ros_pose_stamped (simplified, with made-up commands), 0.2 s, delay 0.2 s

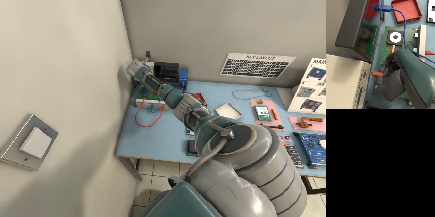R 629 -414 82, 61 -17 -77, -73 -50 -47, 1, tips 17 34 106, 19 56 108, 7 44 67, -10 42 59, -21 41 54. Base. Head -42 55. Camera 107 -53 719, 42 -38 -82, -67 -74 0
pose: {position: {x: 0.6294, y: -0.4141, z: 0.0824}, orientation: {x: -0.801, y: 0.493, z: -0.327, w: 0.093}}
gripper: {position: 0.0008}
thumb: {thumb_x: 0.0173, thumb_y: 0.0343, thumb_z: 0.1061}
index: {index_x: 0.0188, index_y: 0.0563, index_z: 0.1084}
middle: {middle_x: 0.0066, middle_y: 0.0440, middle_z: 0.0668}
ring: {ring_x: -0.0101, ring_y: 0.0421, ring_z: 0.0594}
little: {little_x: -0.0213, little_y: 0.0407, little_z: 0.0541}
base: {forward: 0.0000, left: 0.0000, turn_left: 0.000}
head: {pan: -0.739, tilt: 0.960}

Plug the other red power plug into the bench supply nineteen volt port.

pose: {position: {x: 0.6334, y: -0.4191, z: 0.0833}, orientation: {x: -0.801, y: 0.493, z: -0.327, w: 0.093}}
gripper: {position: 0.0000}
thumb: {thumb_x: 0.0173, thumb_y: 0.0363, thumb_z: 0.1051}
index: {index_x: 0.0195, index_y: 0.0516, index_z: 0.1061}
middle: {middle_x: 0.0066, middle_y: 0.0440, middle_z: 0.0669}
ring: {ring_x: -0.0102, ring_y: 0.0421, ring_z: 0.0594}
little: {little_x: -0.0208, little_y: 0.0407, little_z: 0.0542}
base: {forward: 0.0000, left: -0.0001, turn_left: 0.000}
